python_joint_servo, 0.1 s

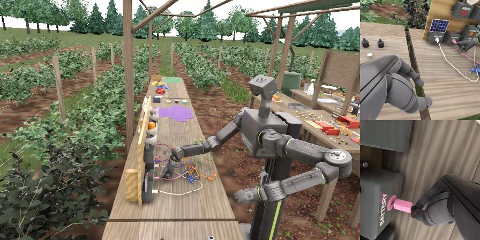R joints 38 5 -34 64 30 -60 145, 654 -6 841, 58 74 -34, 0 -41 -91, 0, tips 13 34 104, 14 43 105, 6 36 58, -8 33 52, -18 33 47. L joints 74 127 -99 126 141 -42 -10, 270 377 1021, -5 -75 -66, -98 -9 18, 12, tips 12 -22 104, 13 -56 105, 5 -37 62, -8 -34 55, -18 -32 50. Torso joints 761. Base. Camera 657 1283 1739, -8 -93 -35, -100 6 5
right.servo_j([0.660, 0.080, -0.595, 1.111, 0.516, -1.039, 2.532])
right.gripper.move(0.000)
right.move_thumb(0.013, 0.034, 0.104)
right.move_index(0.014, 0.043, 0.105)
right.move_middle(0.006, 0.036, 0.058)
right.move_ring(-0.008, 0.033, 0.052)
right.move_little(-0.018, 0.033, 0.047)
left.servo_j([1.300, 2.220, -1.720, 2.195, 2.460, -0.741, -0.169])
left.gripper.move(0.012)
left.move_thumb(0.012, -0.022, 0.104)
left.move_index(0.013, -0.056, 0.105)
left.move_middle(0.005, -0.037, 0.062)
left.move_ring(-0.008, -0.034, 0.055)
left.move_little(-0.018, -0.032, 0.050)
torso.move(0.761)
base.move(0.000, 0.000, 0.000)

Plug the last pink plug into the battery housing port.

right.servo_j([0.672, 0.074, -0.593, 1.092, 0.520, -1.036, 2.526])
right.move_thumb(0.014, 0.049, 0.098)
right.move_index(0.017, 0.027, 0.098)
right.move_middle(0.006, 0.036, 0.056)
right.move_ring(-0.008, 0.033, 0.051)
right.move_little(-0.018, 0.033, 0.045)
left.move_thumb(0.012, -0.022, 0.105)
left.move_middle(0.005, -0.037, 0.061)
left.move_little(-0.017, -0.032, 0.050)
